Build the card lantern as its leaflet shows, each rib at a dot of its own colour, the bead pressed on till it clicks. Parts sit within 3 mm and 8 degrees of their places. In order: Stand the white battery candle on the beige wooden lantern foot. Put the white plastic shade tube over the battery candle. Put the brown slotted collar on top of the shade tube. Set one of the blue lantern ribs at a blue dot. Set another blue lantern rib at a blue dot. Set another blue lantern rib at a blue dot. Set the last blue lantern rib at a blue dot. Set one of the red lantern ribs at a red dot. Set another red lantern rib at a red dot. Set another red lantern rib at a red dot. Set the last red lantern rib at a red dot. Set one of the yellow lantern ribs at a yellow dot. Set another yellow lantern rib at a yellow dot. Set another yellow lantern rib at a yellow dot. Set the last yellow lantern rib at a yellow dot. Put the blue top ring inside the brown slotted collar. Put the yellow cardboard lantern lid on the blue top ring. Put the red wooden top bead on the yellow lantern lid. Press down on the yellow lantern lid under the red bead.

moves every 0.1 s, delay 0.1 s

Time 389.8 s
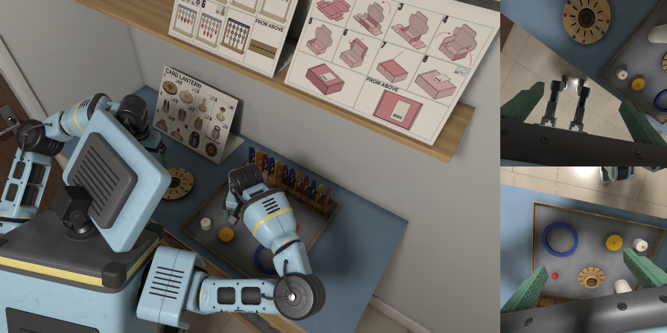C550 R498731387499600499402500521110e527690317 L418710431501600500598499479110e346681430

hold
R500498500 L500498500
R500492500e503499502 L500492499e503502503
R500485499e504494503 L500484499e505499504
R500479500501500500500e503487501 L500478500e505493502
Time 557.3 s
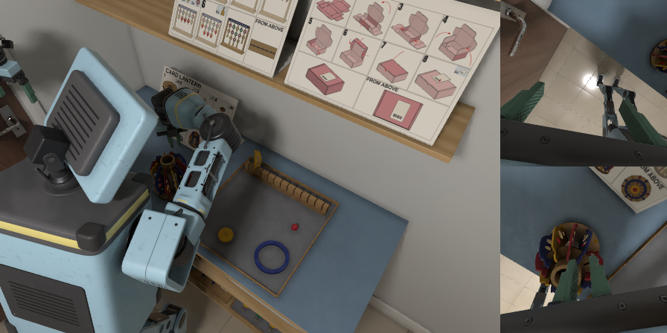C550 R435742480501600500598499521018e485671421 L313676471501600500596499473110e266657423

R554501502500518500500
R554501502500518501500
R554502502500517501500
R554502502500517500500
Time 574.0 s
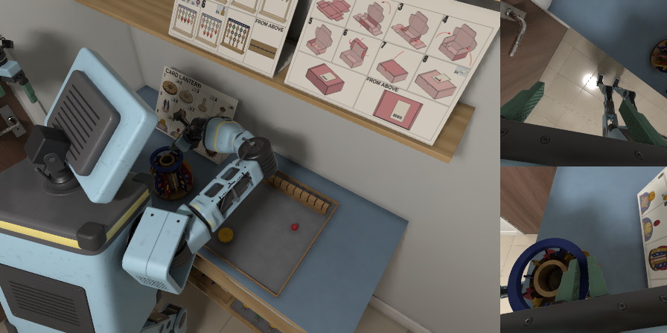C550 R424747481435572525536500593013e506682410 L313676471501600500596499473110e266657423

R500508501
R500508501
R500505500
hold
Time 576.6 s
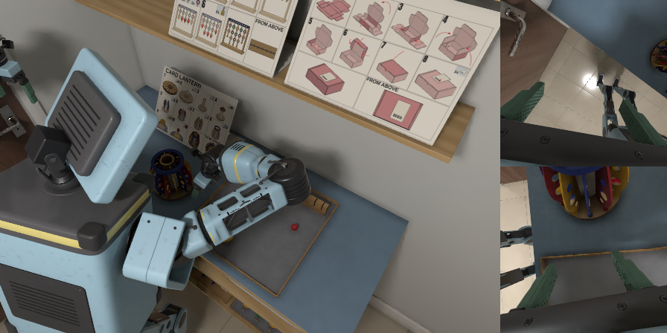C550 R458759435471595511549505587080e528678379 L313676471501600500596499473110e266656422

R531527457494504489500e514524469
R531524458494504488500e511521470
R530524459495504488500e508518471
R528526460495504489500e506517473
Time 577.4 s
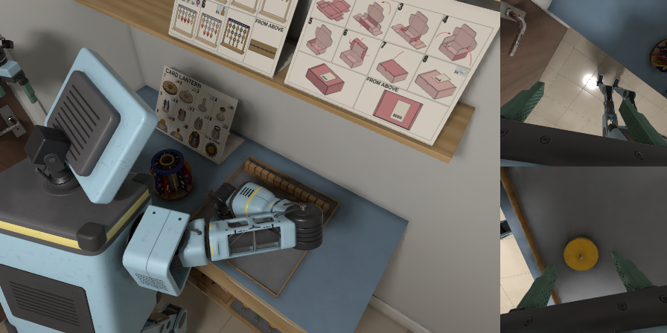C550 R479780406499600500558500581080e534693362 L313676471501600500596499473110e266657423

hold
hold
R496506500
R493512501499501500485
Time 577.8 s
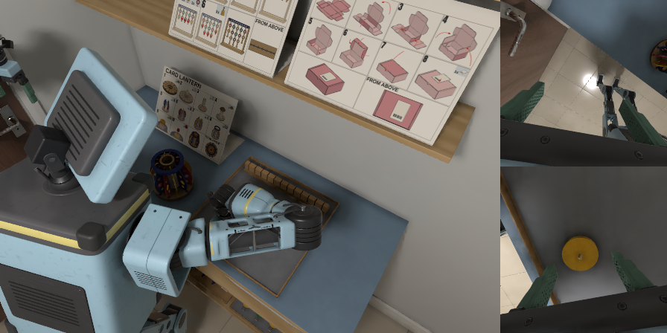C550 R479780406500600500558500581080e534694363 L313676471501600500596499473110e266657423

R495514501
R498512501
R500508500
hold
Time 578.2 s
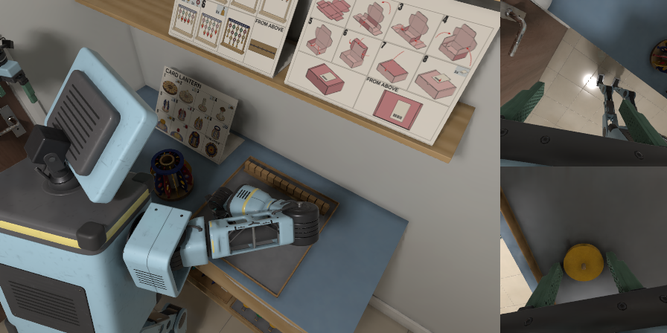C550 R477786406500600499559500581065e533696366 L313676471501600500596499473110e266657423

hold
R500500500500499500487
hold
hold
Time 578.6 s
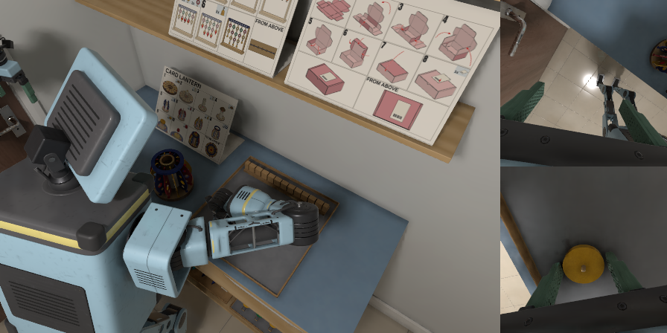C550 R477786406500600499558500581055e533696366 L313676471501600500596499473110e266657423

hold
hold
hold
R496490504
R491480509
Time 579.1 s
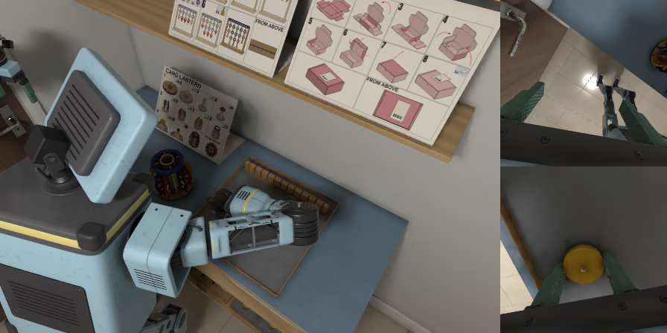C550 R476785407500600499558500581054e533695367 L313676471501600500596499473110e266657423

R482474519e495489523
R474472529e489486539
R470471534
R469470534
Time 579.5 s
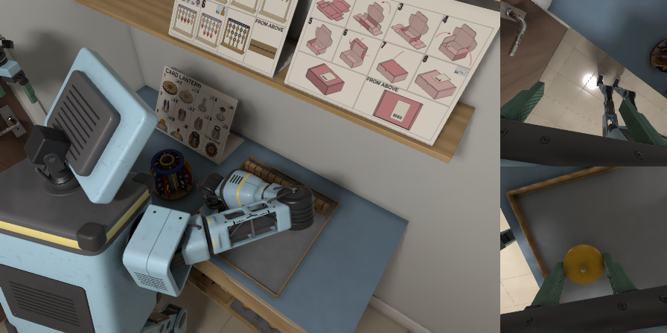C550 R467773418501600499558500581054e528690381 L313676471501600500596499473110e266657423

R468470534
R468470533
R469470533
R469470534e474483533
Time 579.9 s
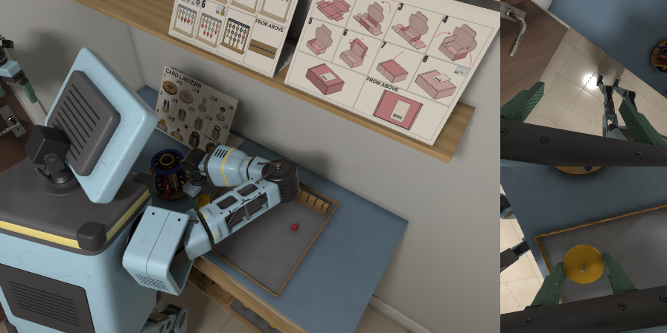C550 R453760432501600499558500581054e518685397 L313676471501600500596499473110e266657423

R469471534e472482531
R469471534e472484528
R469472534e469487527
R468476535e467489526
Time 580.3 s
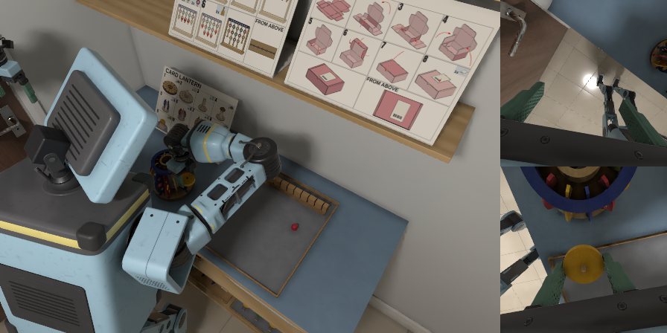C550 R439747447501600499558500581054e505678410 L313676471501600500596499473110e266657423

R467486537
R467496537
R473500530
R481500520
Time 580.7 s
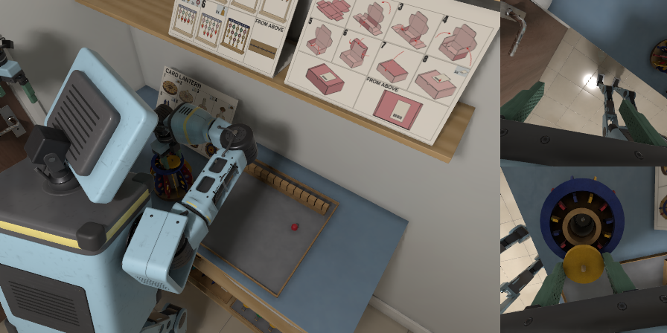C550 R425744462502600499558500581054e489677421 L313676471501600500596499473110e266657423

R491500510
hold
hold
hold
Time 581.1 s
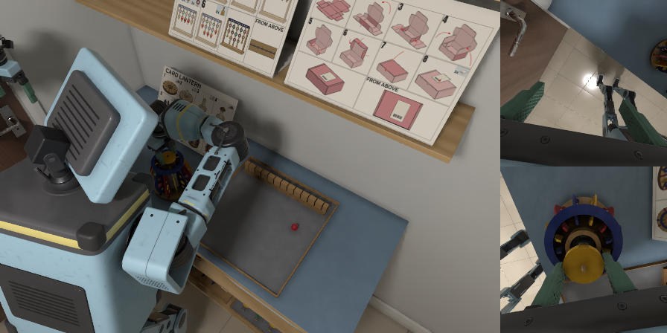C550 R423743465502600500558499581054e486678422 L313676471501600500596499473110e266657423

R495503506
R491505510
R493506507
R497505502
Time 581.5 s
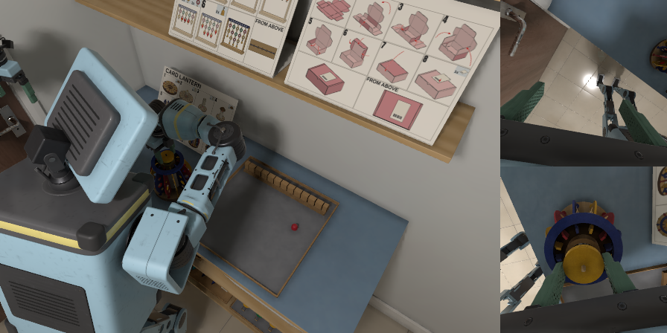C550 R420745467502600500558499581054e483679424 L313676471501600500596499473110e266657423

R500506500
R500508500
R500508500
R500506501
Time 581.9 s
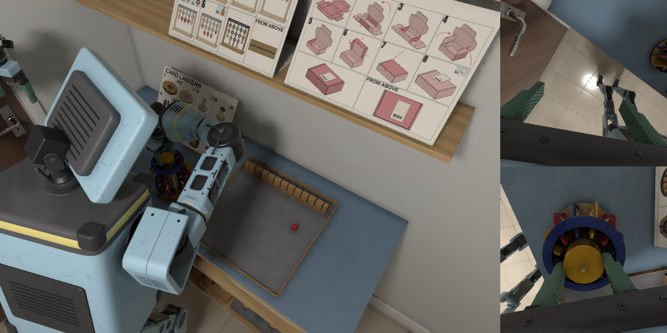C550 R420748467502600500558499581054e483681424 L313676471501600500596499473110e266657423

hold
hold
hold
R501501500500500500512
hold
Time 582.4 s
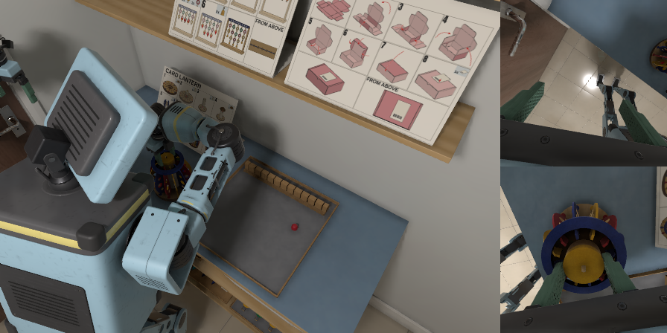C550 R420749468501600500558499581055e483681424 L313676471501600500596499473110e266657423

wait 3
R500500500
hold
hold
R500489500
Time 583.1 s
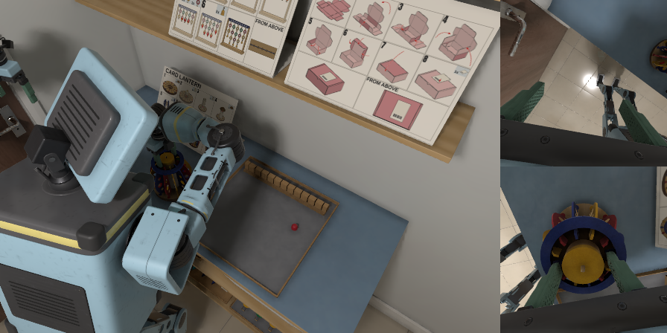C550 R421749468501600500558499581066e483681424 L313676471501600500596499473110e266657423

R501476499
R507464496
R516461492500500500483
R531477487
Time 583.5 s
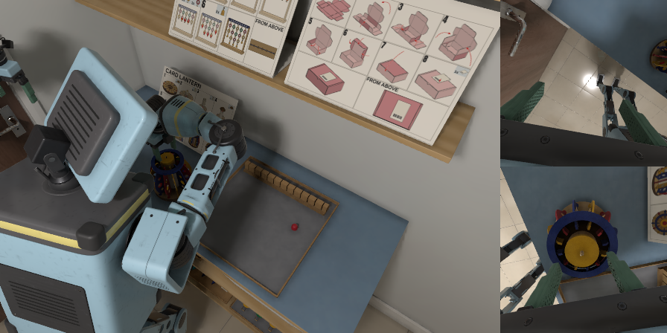C550 R424735466501600500558499581066e487674421 L313676471501600500596499473110e266657423

R544498481e539495477
R549512479e543502473
R549517479e541507471
R549519479
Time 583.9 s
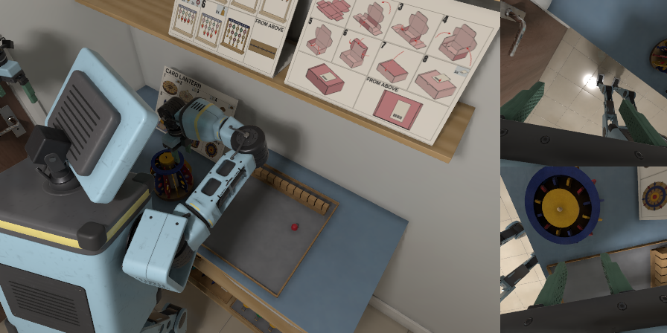C550 R444738457501600500558499581049e504675410 L313676471501600500596499473110e266657423

R548519479
R548520479
R549519479
R548518479e528508461
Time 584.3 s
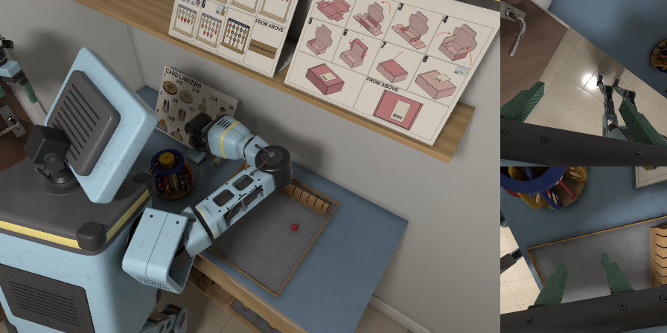C550 R465746448501600500558500581049e520680395 L313676471501600500596499473110e266657423

R548519479e524506461
R548518479
R548519479
R549519479
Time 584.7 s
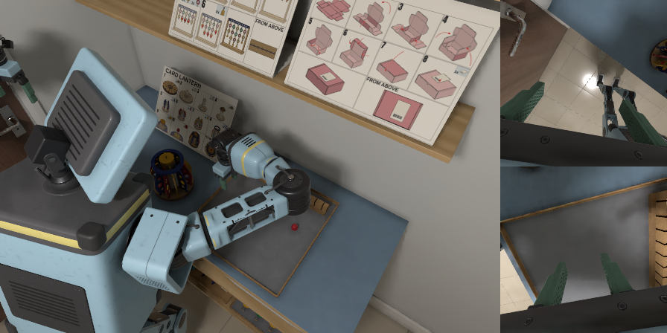C550 R486754439501600500558500581049e530684377 L313676471501600500596499473110e266657423

R549519479
R549518479501501500500
R548518479
R549519479
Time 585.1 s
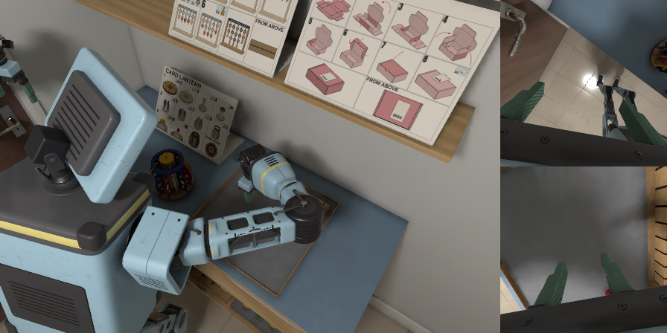C550 R507762430500600500559500581049e534688360 L313676471501600500596499473110e266657423

R548519479
R548518479e502501474
R548519479
R546521480
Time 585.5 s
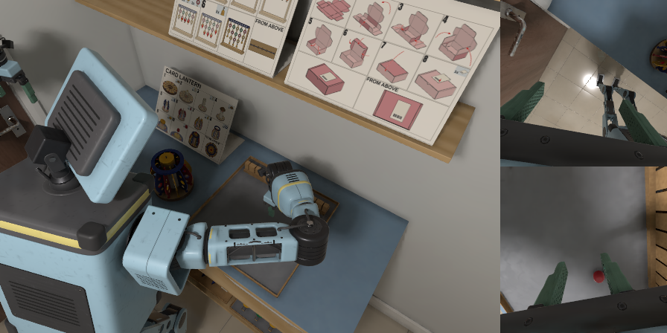C550 R529771422500600500559500581049e535690349 L313676471501600500596499473110e266657423

R542524481
R531523486
R520518491
R509510496
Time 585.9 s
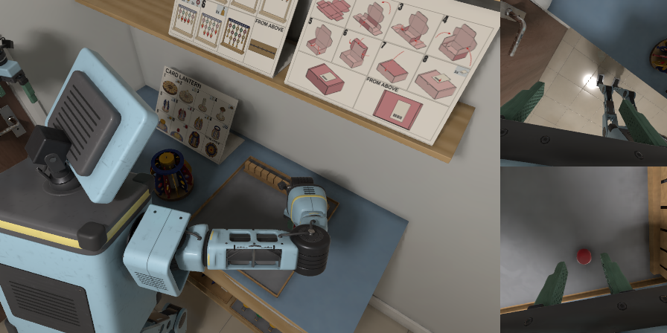C550 R543780415500600500559500581049e535692345 L313676471501600500596499473110e266657423

hold
hold
hold
R497507501
R495514502500500500485
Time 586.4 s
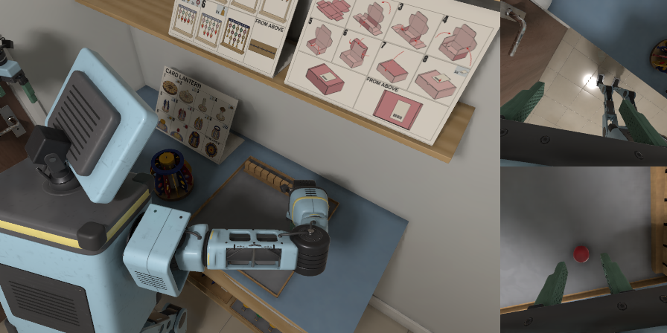C550 R543781415500600500559500581049e535693346 L313676471501600500596499473110e266657423

R496515501
R498513500
R499508500
hold
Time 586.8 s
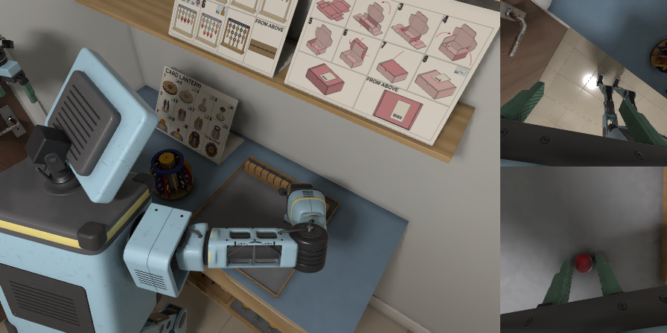C550 R541788415500600500559500581034e535694348 L313676471501600500596499473110e266657423

hold
R501500500500500500466
hold
R500500500
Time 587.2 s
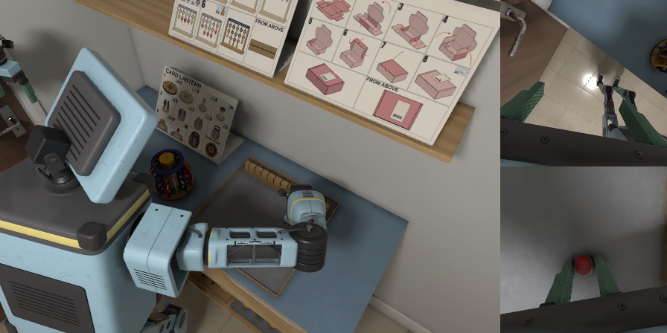C550 R542788415500600500559500581024e535694348 L313676471501600500596499473110e266657423

hold
hold
hold
R495491502
R488482505
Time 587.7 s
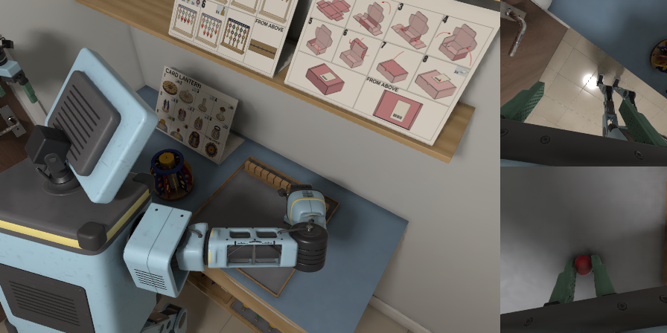C550 R541786416500600500559500581024e535694348 L313676471501600500596499473110e266657423

R474478511
R461479517
R455480520e500493517
R454482520
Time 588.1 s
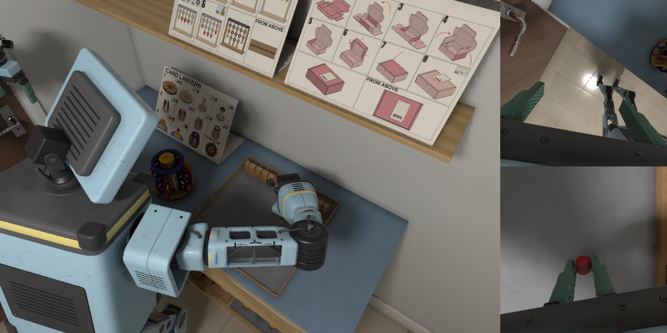C550 R526777422500600500559500581024e535691351 L313676471501600500596499473110e266657423

R454482521
R454482520
R453481521
R453482521
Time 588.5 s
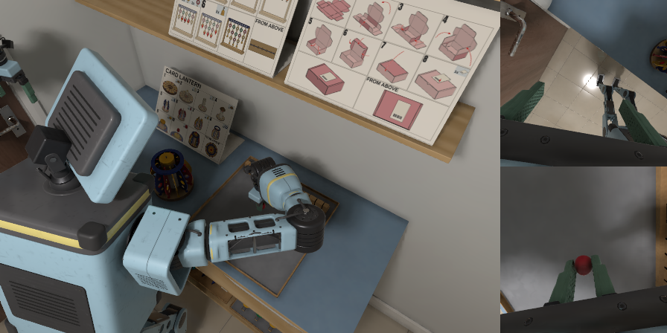C550 R506769431500600500559500581024e534689363 L313676471501600500596499473110e266657423

R453482520
R453482520e489491537
R453482520e485489540
R453481520
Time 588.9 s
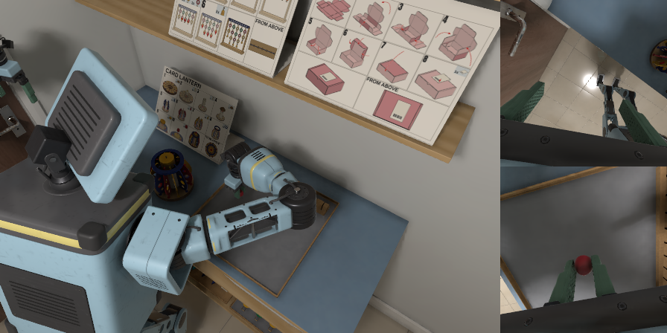C550 R485761439501600500559499581024e529686379 L313676471501600500596499473110e266657423

R453482520
R454482520
R453481520
R453481520e472490538
